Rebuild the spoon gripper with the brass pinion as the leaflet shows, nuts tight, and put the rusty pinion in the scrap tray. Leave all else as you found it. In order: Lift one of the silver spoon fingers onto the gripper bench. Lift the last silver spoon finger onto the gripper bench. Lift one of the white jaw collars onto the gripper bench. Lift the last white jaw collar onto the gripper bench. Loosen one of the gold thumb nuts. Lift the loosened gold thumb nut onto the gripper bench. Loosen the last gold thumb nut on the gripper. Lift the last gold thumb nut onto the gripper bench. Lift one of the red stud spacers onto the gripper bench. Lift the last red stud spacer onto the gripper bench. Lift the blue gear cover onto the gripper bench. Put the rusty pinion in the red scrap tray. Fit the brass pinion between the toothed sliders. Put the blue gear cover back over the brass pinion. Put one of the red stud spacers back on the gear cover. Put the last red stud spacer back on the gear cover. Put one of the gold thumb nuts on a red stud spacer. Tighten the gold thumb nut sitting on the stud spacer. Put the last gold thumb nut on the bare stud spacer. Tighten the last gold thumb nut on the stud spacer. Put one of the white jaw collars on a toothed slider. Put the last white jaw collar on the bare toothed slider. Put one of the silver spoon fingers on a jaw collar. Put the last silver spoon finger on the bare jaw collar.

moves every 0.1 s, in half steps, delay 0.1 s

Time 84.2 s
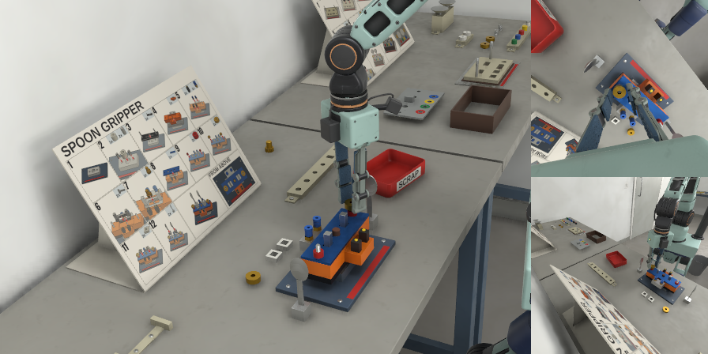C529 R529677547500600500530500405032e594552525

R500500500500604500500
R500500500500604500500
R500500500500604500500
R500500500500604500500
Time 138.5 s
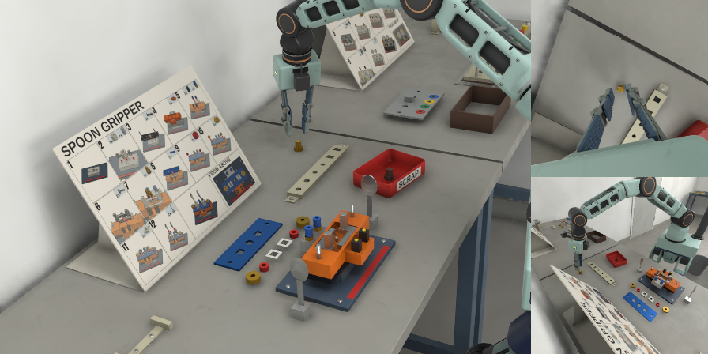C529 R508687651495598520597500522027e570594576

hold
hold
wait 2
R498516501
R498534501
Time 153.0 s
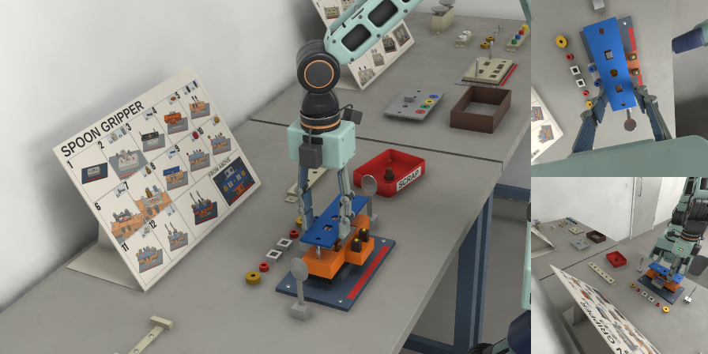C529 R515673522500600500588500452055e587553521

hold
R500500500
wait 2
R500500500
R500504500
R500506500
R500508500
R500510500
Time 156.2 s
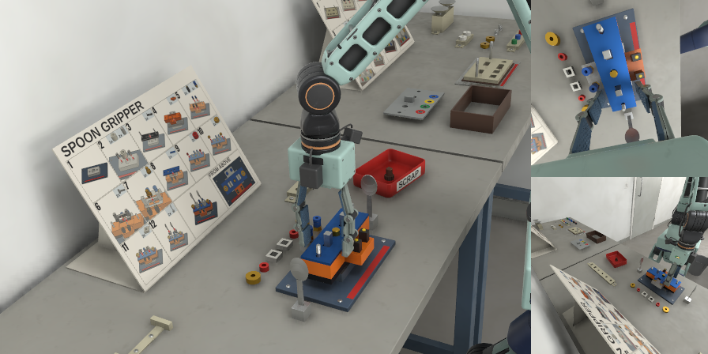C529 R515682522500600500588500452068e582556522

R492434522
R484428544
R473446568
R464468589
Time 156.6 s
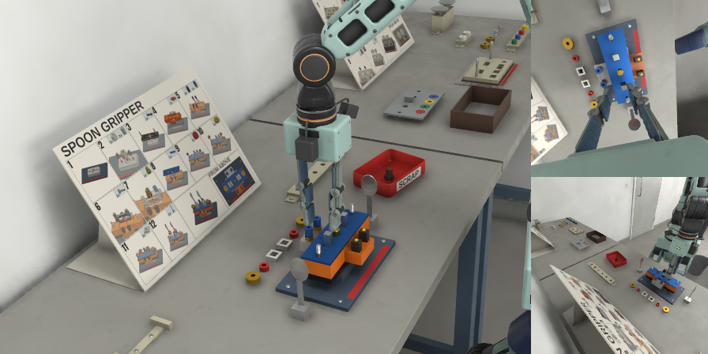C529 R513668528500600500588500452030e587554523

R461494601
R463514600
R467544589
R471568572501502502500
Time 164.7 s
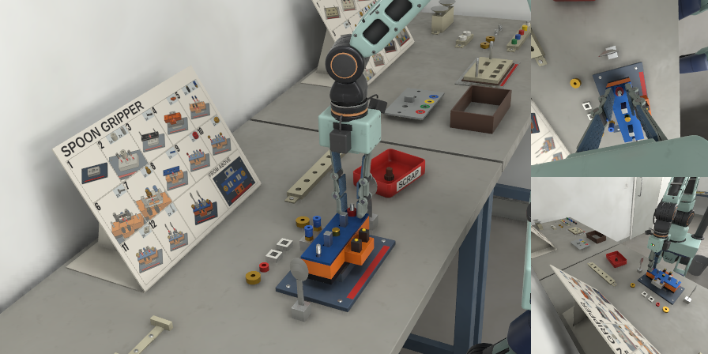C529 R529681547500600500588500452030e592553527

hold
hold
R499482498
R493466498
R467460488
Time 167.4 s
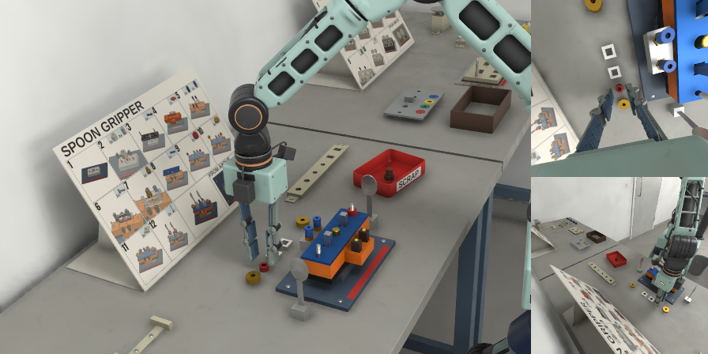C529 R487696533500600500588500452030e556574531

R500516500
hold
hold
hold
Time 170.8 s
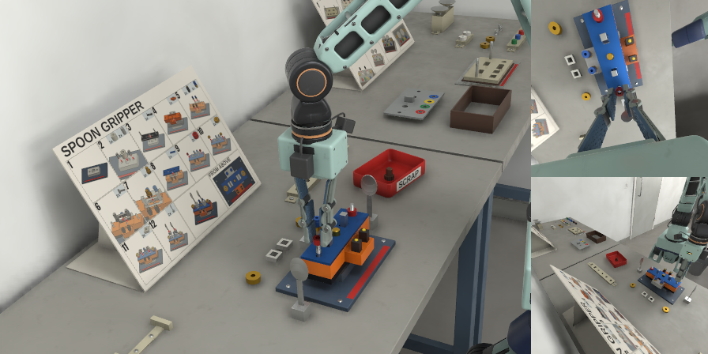C529 R512674515500600500588500452017e584555520

R500510500
R500510500
R500510500
R500510500
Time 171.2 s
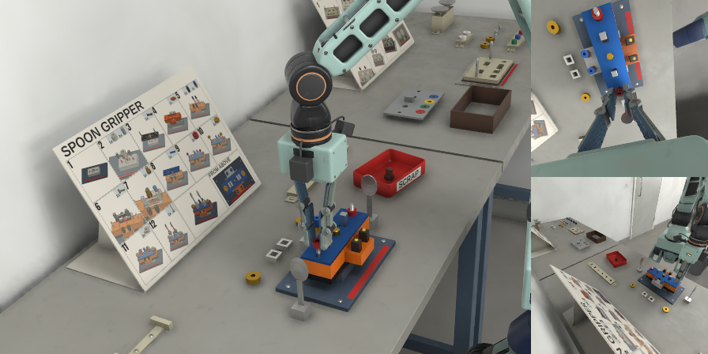C529 R511676515500600500588500452017e583555520

R500510500
R500510500
R500510500
R500510500
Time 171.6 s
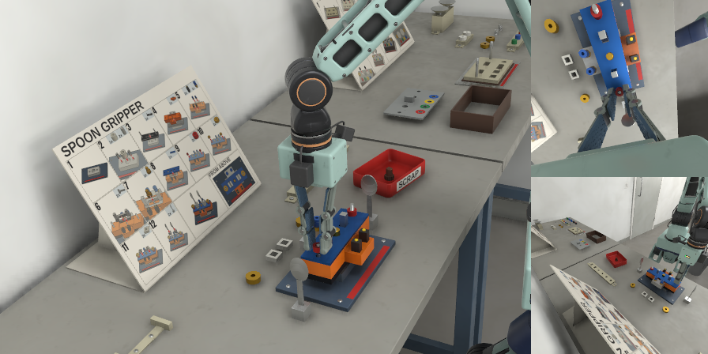C529 R511678515500600500588500452017e581556521

R500510500
R500510500
R500510500
R500508500
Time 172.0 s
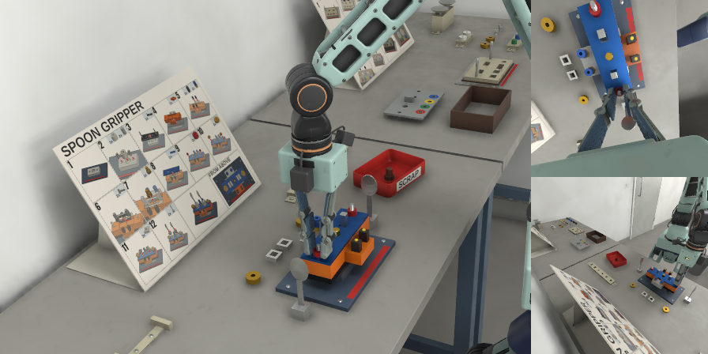C529 R511680515500600500588500452017e580556521

hold
R500500500
hold
hold
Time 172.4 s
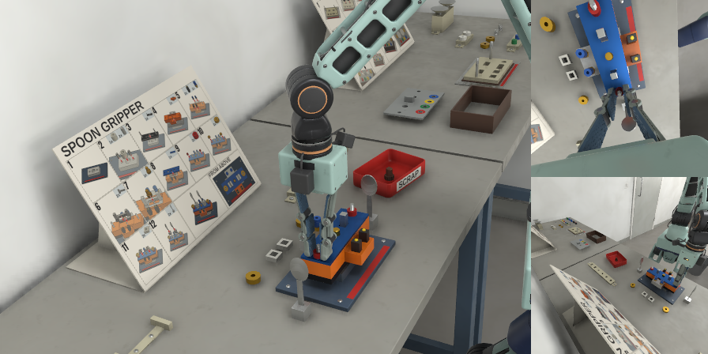C529 R511681515500600500588500452017e580556521

hold
hold
hold
R500500500500500500521
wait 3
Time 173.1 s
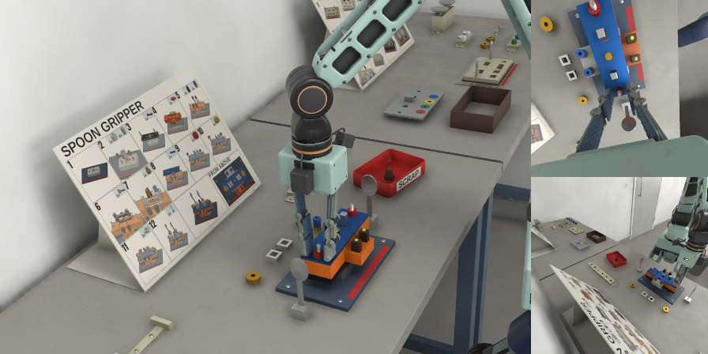C529 R511681515500600500588500452036e580557521

hold
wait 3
R500484500
R497468503500504500500
R484462505500514500500
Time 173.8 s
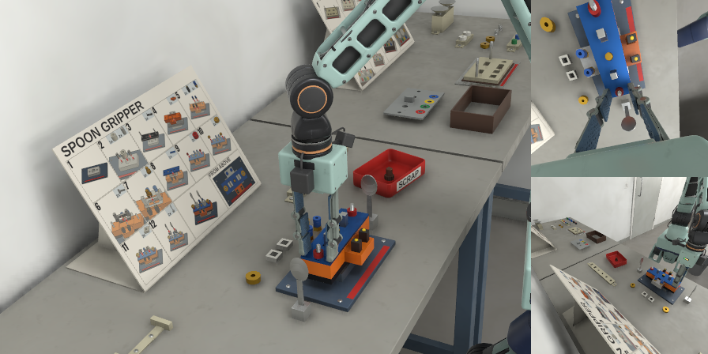C529 R511680515500600500588500452038e580556521

R466470509500524500500
R447480515500530500500
R436488519500534500500
R431498520500534500500
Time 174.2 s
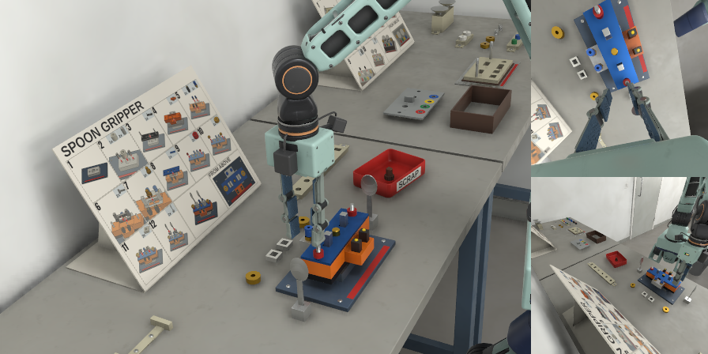C529 R503672518500600500577500436038e576558521

R431506520500532500500
R436516519501534502500
R447526517501534502500
R458536511501534502500
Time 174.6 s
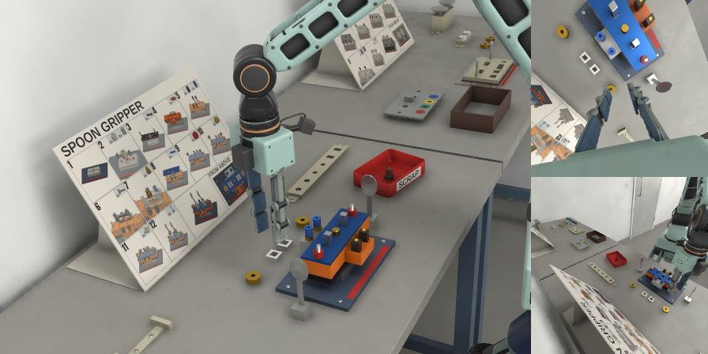C529 R489674522501600500558500419038e565565522

R468546508501532502500
R478554505500530503500
R487554506500528503500
R493548504500524500500
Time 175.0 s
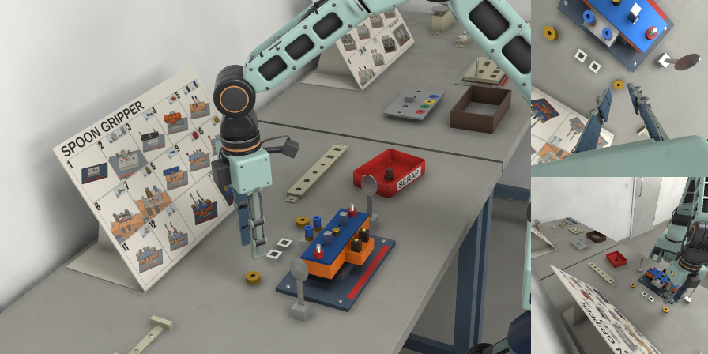C529 R482685524500600500537500407038e557571522

R498534501500516500500
R500518500501508502500
hold
R500500500500500500500
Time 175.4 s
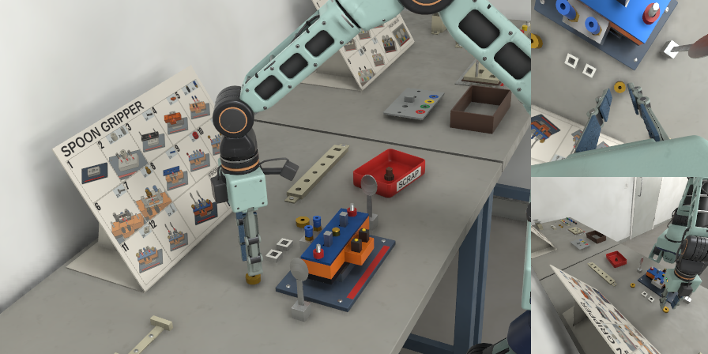C529 R482691524500600500528500404038e555573521

hold
hold
hold
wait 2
R500516497
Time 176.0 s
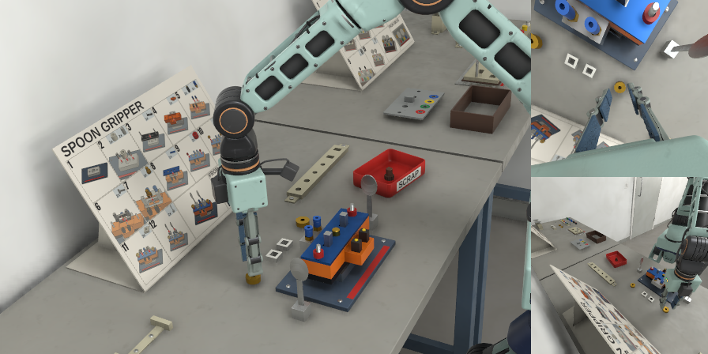C529 R482691524500600500528500404038e555573521

R500530497
R500534500
R501526502
R500516500
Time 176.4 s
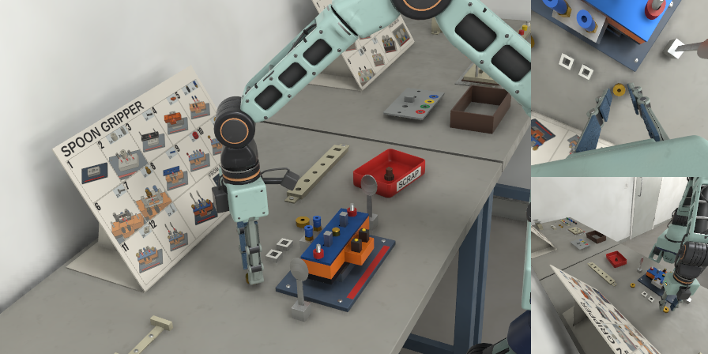C529 R482697524501600500528500404038e553576522

hold
hold
hold
R500500500500500500479
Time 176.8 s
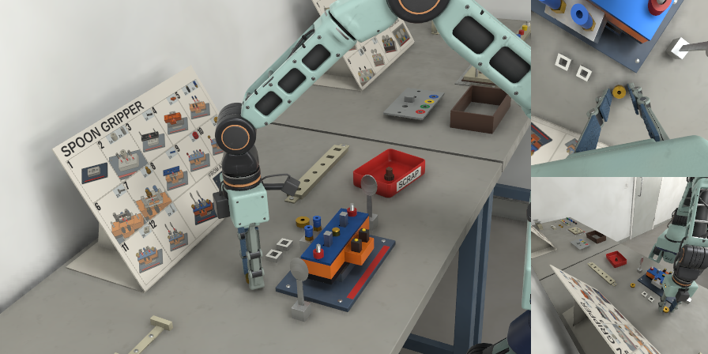C529 R482698524500600500528500404038e552576522

hold
hold
hold
hold
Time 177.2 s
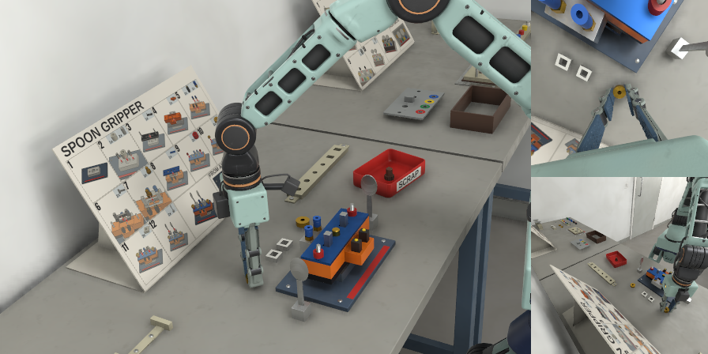C529 R482698524500600500528500404025e552576522

hold
hold
hold
R500484500500496500500
R500464500500486500500
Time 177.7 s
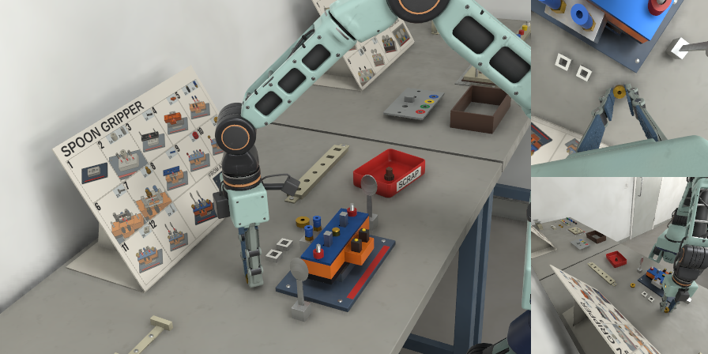C529 R482698524500600500528500404025e552576522

R503440500498462501500
R507426496500438500500
R515420496500422500500
R522426492500416500500
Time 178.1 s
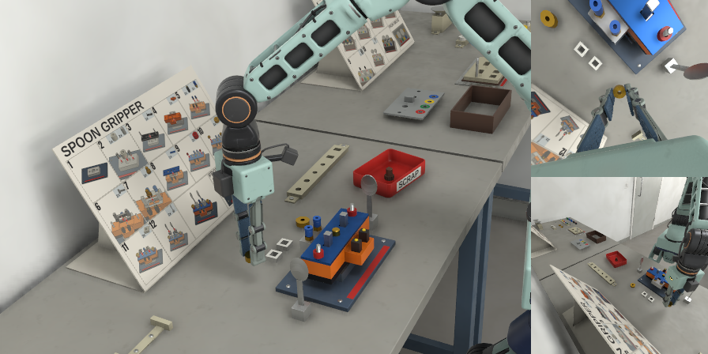C529 R483684523499600500559501419025e558571523

R536438491499414498500
R550450485499412498500
R566468480500414500500
R581482475500414500500
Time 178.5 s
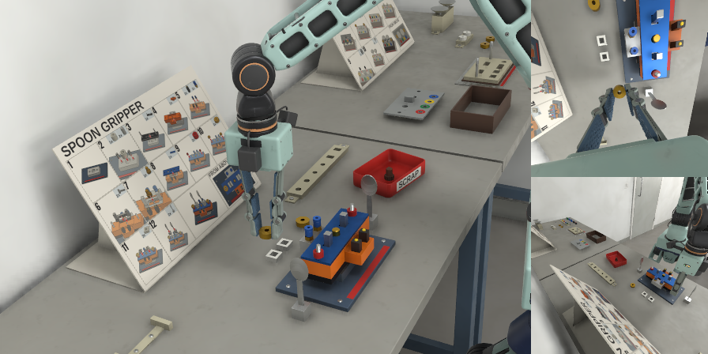C529 R494671520499600500598501479025e573561526

R582496477500420497500
R576504479500426497500
R556512483499442498500
R532514489499464498500
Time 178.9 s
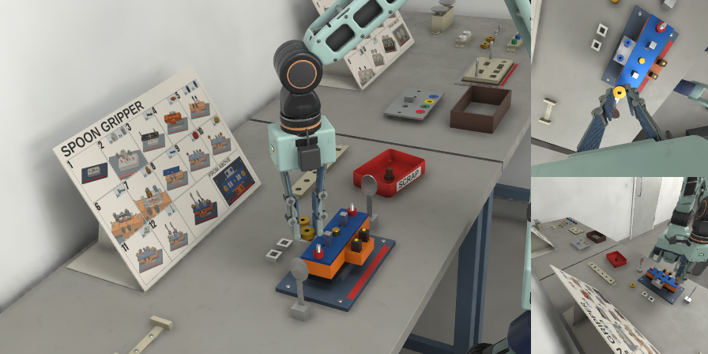C529 R509671516499600500596501529025e582556526

R512512495500482497500
hold
R500500500
hold
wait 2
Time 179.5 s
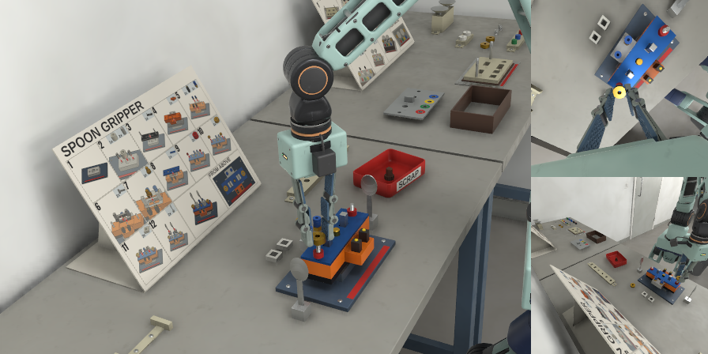C529 R511673515500600500592500540025e584555526

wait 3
R501504502
R501506502
R500508500
R500508500
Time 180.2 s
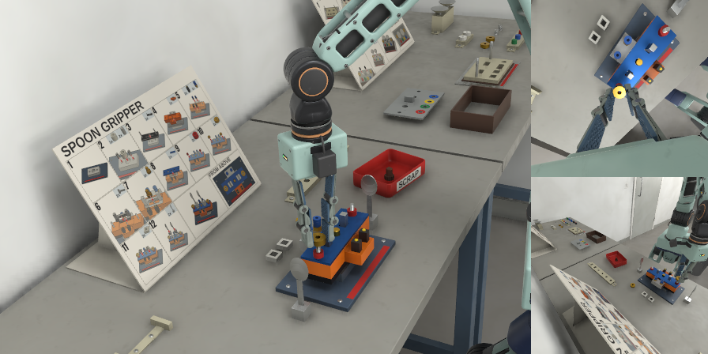C529 R511674515500600500592500540025e583555526

R500510500
R500508500
R500508500
R502506499
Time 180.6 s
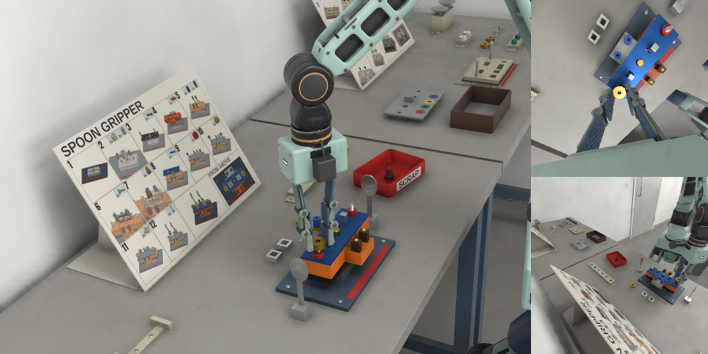C529 R511676515500600500592500540025e582556526

R500500500
hold
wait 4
R500500500500544500500
R500500500500586500500
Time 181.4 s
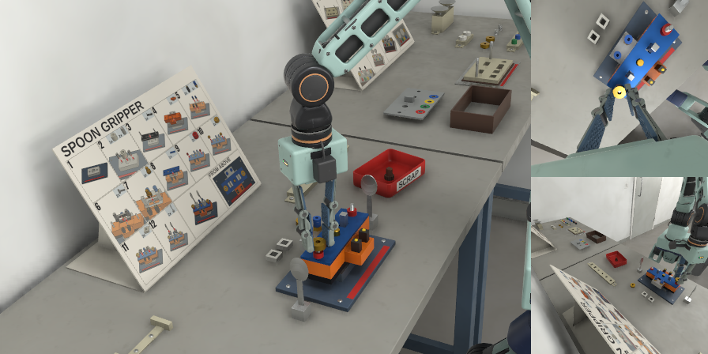C529 R511676515500600500596500528025e582556526

R500500500500602500500
R500500500500602500500
R500500500500604500500
R500500500500604500500
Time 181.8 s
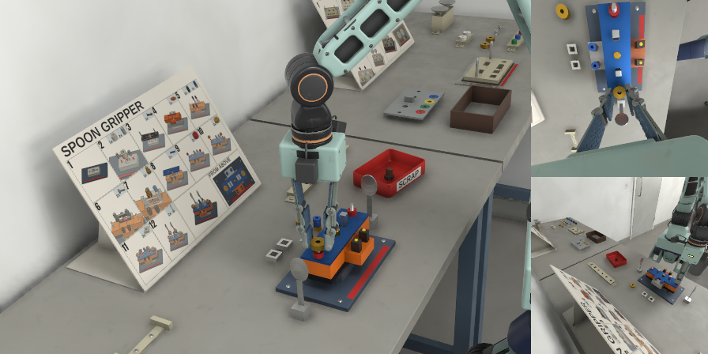C529 R511676515500600500588500452025e583555522

R500500500500602500500
R500500500500604500500
R500500500502602499500
R500500500502604499500
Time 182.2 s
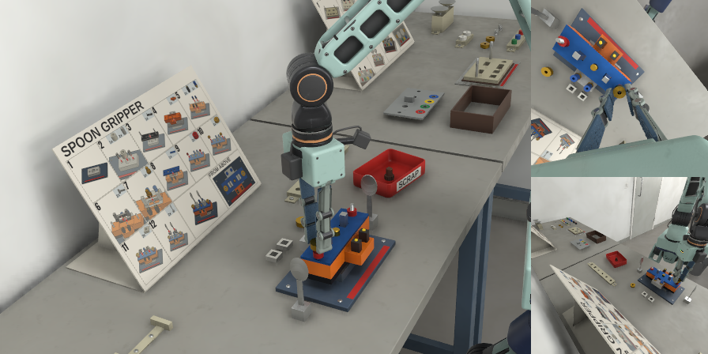C529 R511676515500600500530500405025e583555519

R500500500500606500500
R500500500500606500500
R500500500500604500500
R500500500500602500500
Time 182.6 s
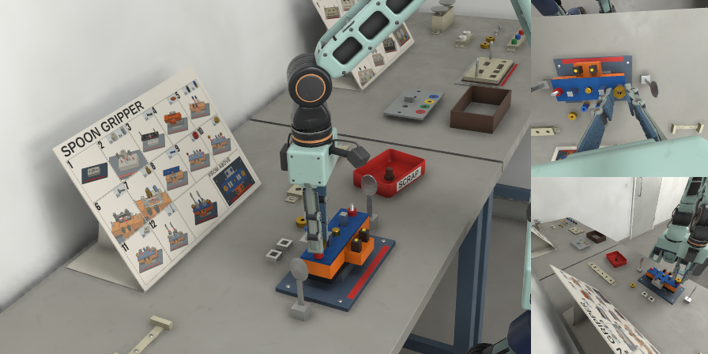C529 R511676515500600500454500411025e583555515

R500500500502602499500
R500500500500604500500
R500500500500604500500
R500500500502604499500
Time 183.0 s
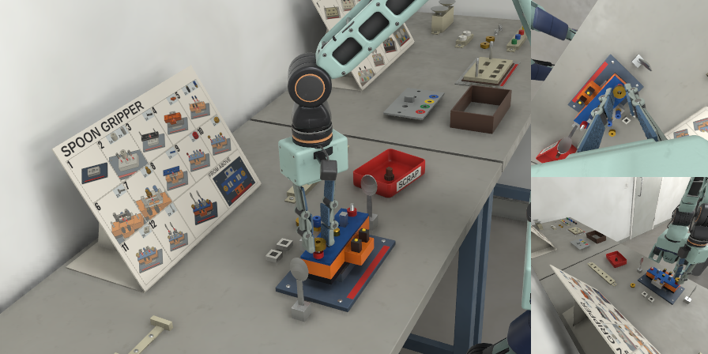C529 R511676515500600500405500469025e583555513

R500500500502604499500
R501500502502604499500
R501500502502604499500
R501500502502604499500
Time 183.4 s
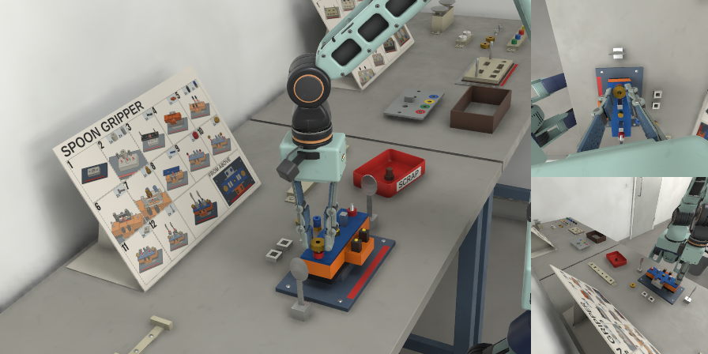C529 R511676515500600500411500545025e583555509

R501500502502604499500
R501500502500596500500
R501500502500560500500
hold
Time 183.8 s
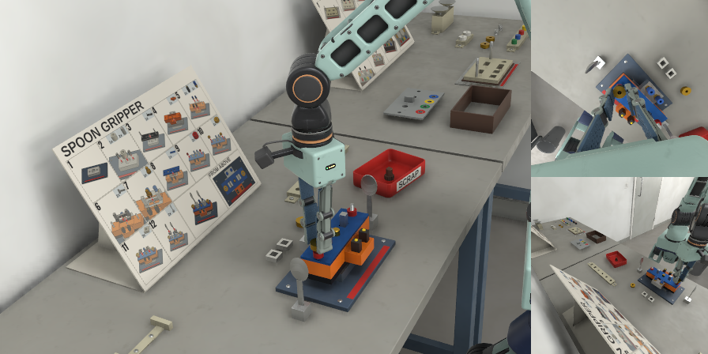C529 R511676515500600500456500590025e583555507

hold
R501500502502500499500
hold
hold
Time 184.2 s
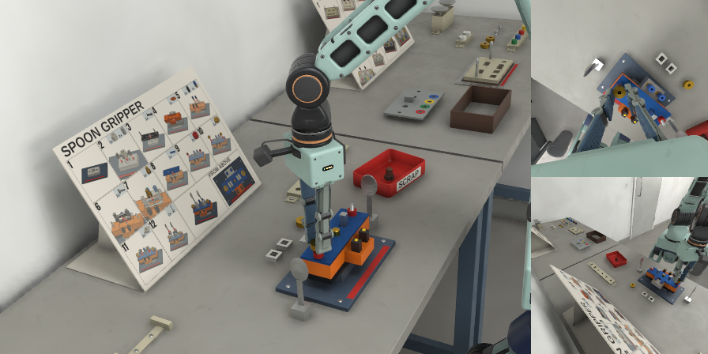C529 R511676515500600500457500590025e582555507

R501500502500500500510
R501500502500500500507
hold
hold
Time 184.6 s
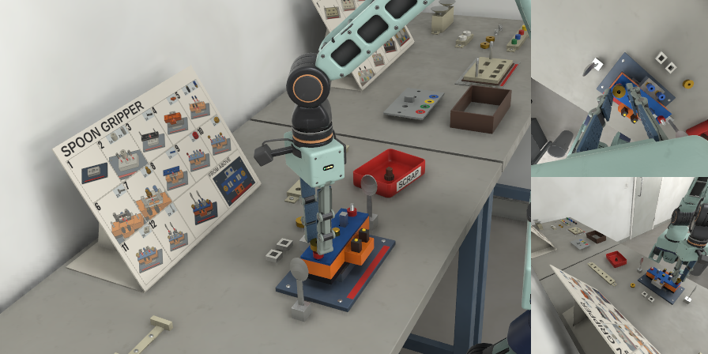C529 R512676515500600500457500590032e583555507

R499500498500492500500
R499500498500456500500
R500500500500416500500
R500500500500398500500
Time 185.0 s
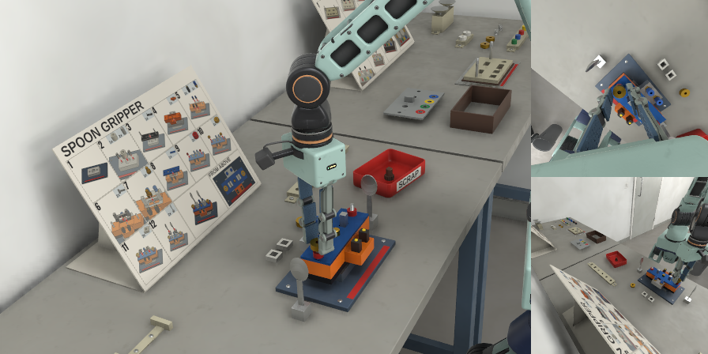C529 R511676515500600500431500572032e583555508

R500500500500396500500
R500500500500396500500
R500500500500394500500
R500500500499396498500
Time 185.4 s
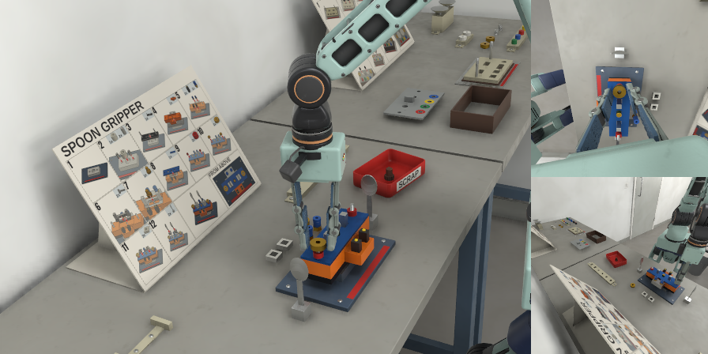C529 R512676515500600500400500502032e583555511

R500500500499396498500
R500500500500396500500
R500500500498398501500
R500500500500396500500
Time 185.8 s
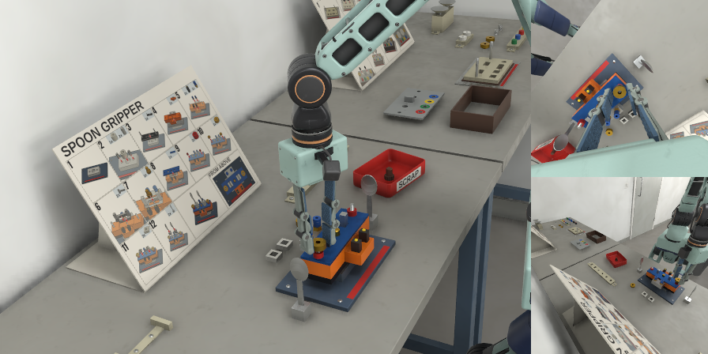C529 R511676515500600500428500431032e583555514

R500500500500396500500
R500500500500394500500
R500500500500396500500
R500500500500396500500
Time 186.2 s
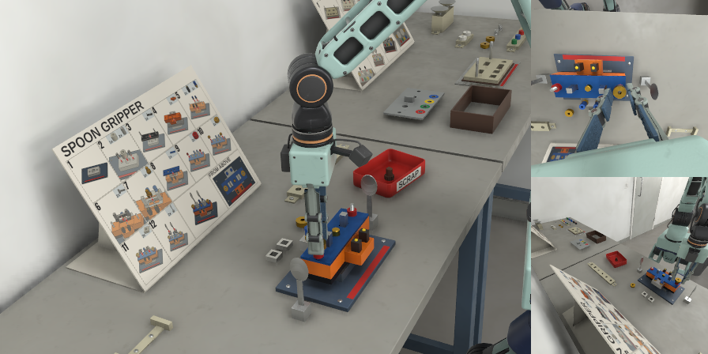C529 R511676515500600500497500400032e583555517

R500500500500396500500
R500500500500396500500
R500500500500394500500
R500500500500394500500
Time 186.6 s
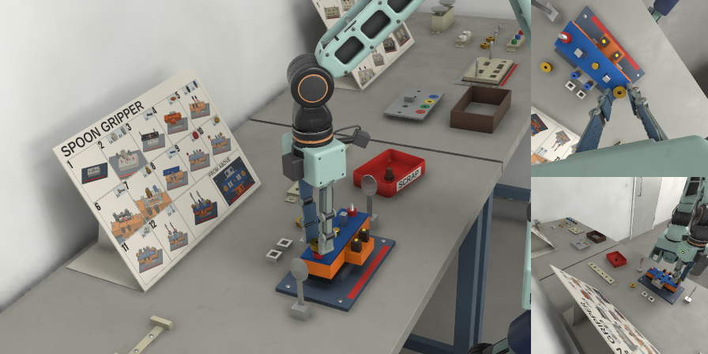C529 R511676515500600500562500421032e583555519

R500500500500396500500
R500500500500396500500
R500500500500396500500
R500500500500396500500
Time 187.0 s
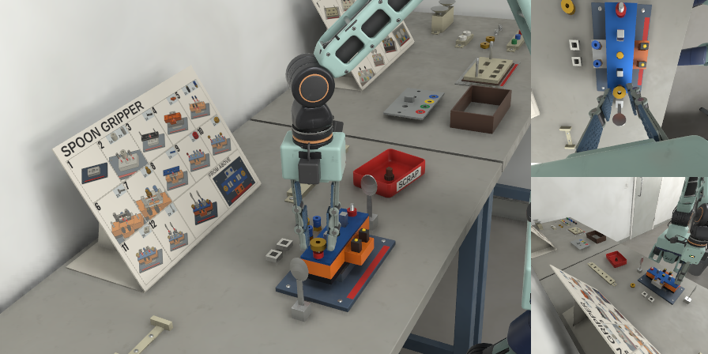C529 R511676515500600500599500488032e583555523

R500500500500396500500
R500500500500398500500
R499500498500396500500
R499500498500394500500
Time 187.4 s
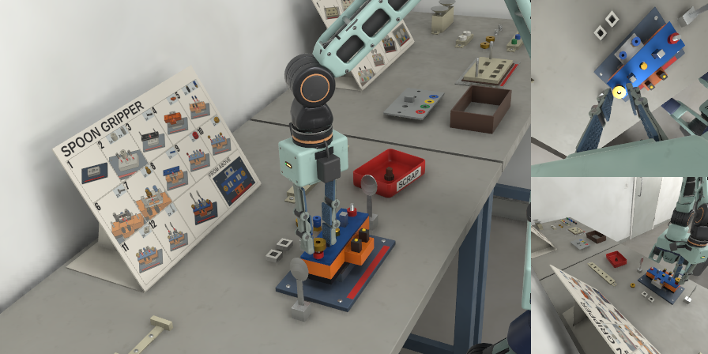C529 R511676515500600500572500569032e582556528

R500500500500404500500
R501500502500440500500
hold
hold
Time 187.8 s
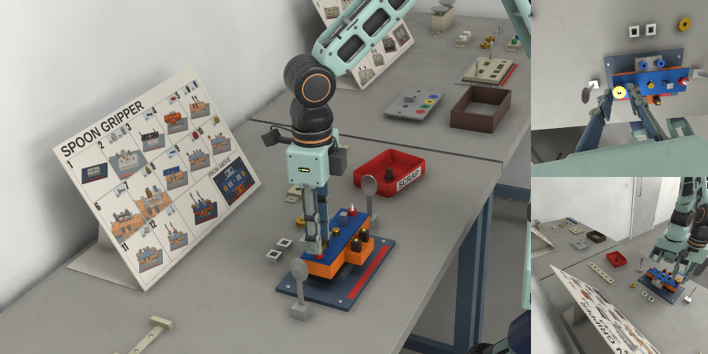C529 R511676515500600501533500594032e582557531

hold
R500500500500500500487
hold
hold
hold
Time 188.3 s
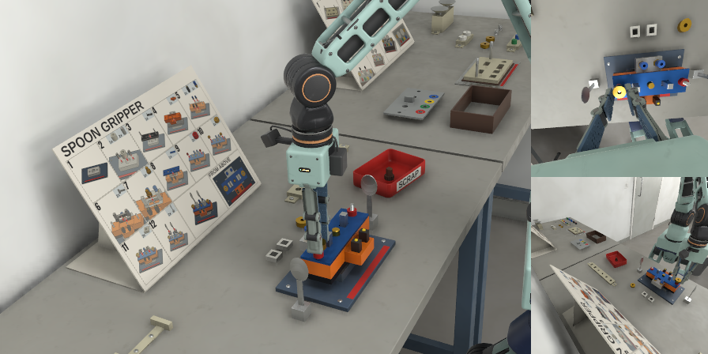C529 R511676515500600500533500594025e582557531

hold
R500500500500500500492
R500500500500524500500
R500500500500566500500
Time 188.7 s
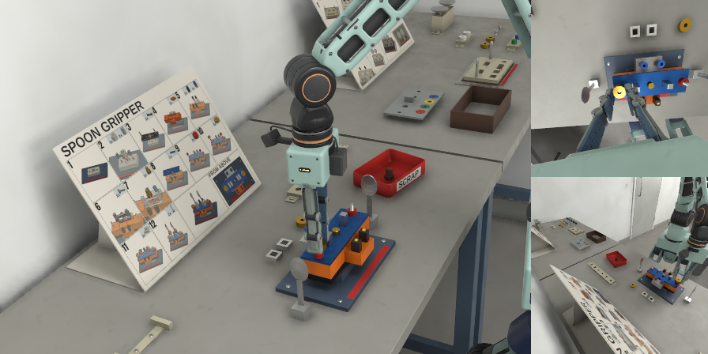C529 R511676515500600500540500592025e582557530

R500500500500594500500
R500500500500602500500
R500500500500604500500
R500500500500606500500
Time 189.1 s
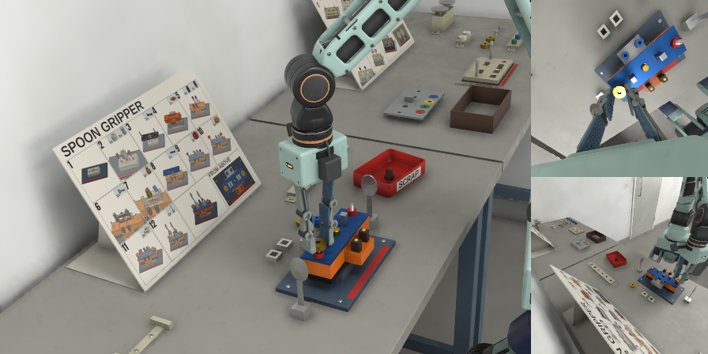C529 R511676515500600500586500550025e582556527

R500500500500606500500
R500500500500604500500
R500500500500606500500
R500500500500604500500
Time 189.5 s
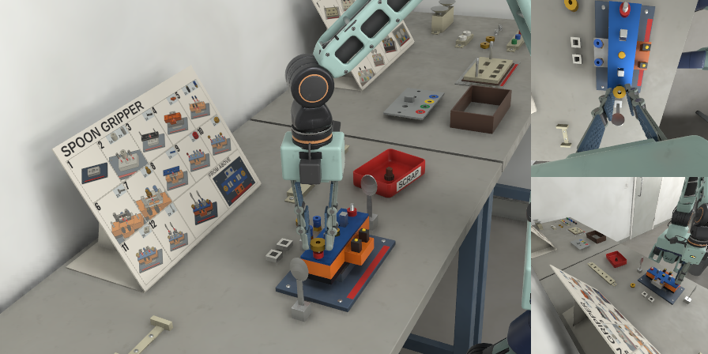C529 R511676515500600500594500465025e583555522

R500500500500604500500
R500500500500604500500
R500500500500606500500
R500500500500604500500
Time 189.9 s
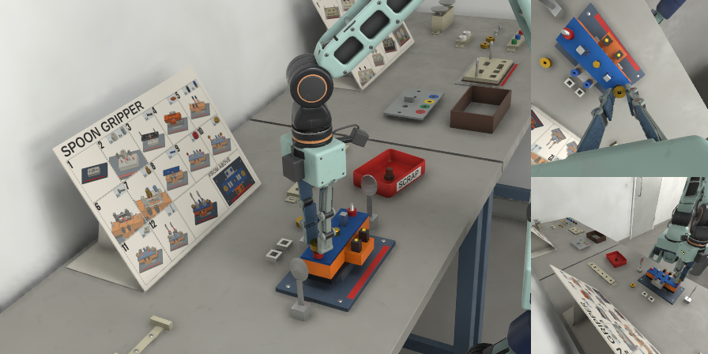C529 R511676515500600500549500413025e583555520

R500500500500604500500
R500500500500604500500
R500500500500604500500
R500500500500604500500
